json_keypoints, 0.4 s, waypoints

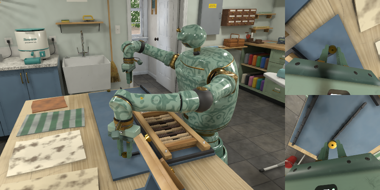R 459 -225 1010, -1 0 -100, 62 79 -1, 25. L 650 391 930, 0 -1 -100, 71 -71 1, 25. Base. Camera 793 1029 1420, -30 -88 -37, -95 32 -1
{"right": {"points": [459.2, -224.0, 1130.2, 444.8, -242.1, 1010.4, 472.4, -207.0, 1010.1]}, "left": {"points": [650.0, 391.7, 1050.2, 666.3, 374.9, 930.4, 634.6, 406.5, 930.1]}, "base": [0.0, 0.0, 0.000]}

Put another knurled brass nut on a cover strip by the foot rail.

{"right": {"points": [475.3, -153.1, 1117.7, 472.0, -162.0, 997.7, 478.9, -143.2, 997.8]}, "left": {"points": [618.2, 403.4, 1083.4, 626.2, 396.9, 963.5, 609.8, 408.3, 963.4]}, "base": [-0.1, 0.1, 0.000]}
